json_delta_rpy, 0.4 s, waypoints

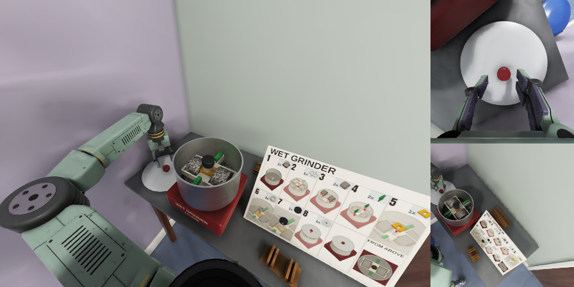R 734 248 88, 0 0 -100, -45 89 0, 56. Base. Camera 242 1 581, 78 0 -62, 1 -100 0

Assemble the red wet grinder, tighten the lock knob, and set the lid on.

{"arm": {"position": {"x": 2.0, "y": 4.0, "z": -20.0}, "rotation": {"roll": 0.3, "pitch": 0.0, "yaw": 0.3}}, "base": {"forward": 0.0, "left": 0.1, "turn_left": 0.0}}
